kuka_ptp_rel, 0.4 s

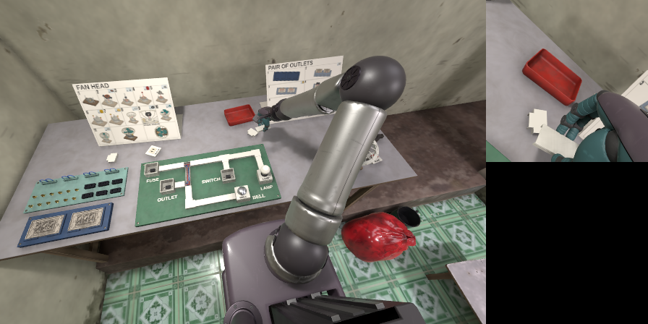R joints 36 46 29 98 -7 4 -24, 624 -83 939, 5 1 -100, 99 16 5, 22, tips 15 27 124, 24 63 126, 7 64 125, -10 42 56, -22 42 51. Torso joints 734. Base. Camera 12 139 1607, 54 -11 -84, -20 -98 0

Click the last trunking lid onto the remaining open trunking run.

PTP_REL {A1 -32.52, A2 -5.66, A3 -28.46, A4 6.76, A5 18.45, A6 -5.94, A7 11.39}
GRIP(6.5)
